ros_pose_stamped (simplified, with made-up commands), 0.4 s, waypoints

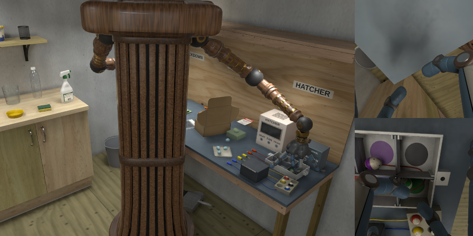R -189 -815 890, 0 0 -100, -99 12 0, 26, tips 0 -23 162, 129 0 171, 0 22 162, -129 0 171. L 729 88 1019, 0 0 -100, -67 -74 0, 46, tips 0 32 163, 144 0 159, 0 -33 163, -146 0 157. Base. Camera -1605 -21 1858, 91 -7 -42, -6 -100 3
right_pose: {position: {x: -0.1895, y: -0.8155, z: 0.8895}, orientation: {x: 0.664, y: -0.748, z: 0.002, w: 0.000}}
right_gripper: {position: 0.0256}
right_thumb: {thumb_x: 0.0000, thumb_y: -0.0231, thumb_z: 0.1624}
right_index: {index_x: 0.1289, index_y: -0.0002, index_z: 0.1711}
right_middle: {middle_x: -0.0003, middle_y: 0.0221, middle_z: 0.1622}
right_ring: {ring_x: -0.1294, ring_y: -0.0003, ring_z: 0.1709}
left_pose: {position: {x: 0.7289, y: 0.0880, z: 1.0195}, orientation: {x: 0.933, y: -0.359, z: 0.000, w: 0.003}}
left_gripper: {position: 0.0458}
left_thumb: {thumb_x: 0.0000, thumb_y: 0.0325, thumb_z: 0.1630}
left_index: {index_x: 0.1439, index_y: 0.0000, index_z: 0.1595}
left_middle: {middle_x: 0.0004, middle_y: -0.0329, middle_z: 0.1629}
left_ring: {ring_x: -0.1463, ring_y: -0.0001, ring_z: 0.1572}
base: {forward: 0.0000, left: 0.0000, turn_left: 0.000}

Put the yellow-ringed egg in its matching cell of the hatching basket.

right_pose: {position: {x: -0.2088, y: -0.8044, z: 0.9307}, orientation: {x: 0.762, y: -0.648, z: 0.001, w: 0.002}}
right_gripper: {position: 0.0316}
right_thumb: {thumb_x: 0.0000, thumb_y: -0.0264, thumb_z: 0.1629}
right_index: {index_x: 0.1391, index_y: -0.0002, index_z: 0.1638}
right_middle: {middle_x: -0.0003, middle_y: 0.0252, middle_z: 0.1622}
right_ring: {ring_x: -0.1389, ring_y: -0.0003, ring_z: 0.1638}
left_pose: {position: {x: 0.7293, y: 0.0883, z: 1.0191}, orientation: {x: 0.933, y: -0.359, z: 0.000, w: 0.004}}
left_index: {index_x: 0.1474, index_y: 0.0000, index_z: 0.1561}
left_middle: {middle_x: 0.0004, middle_y: -0.0330, middle_z: 0.1628}
left_ring: {ring_x: -0.1461, ring_y: -0.0001, ring_z: 0.1580}
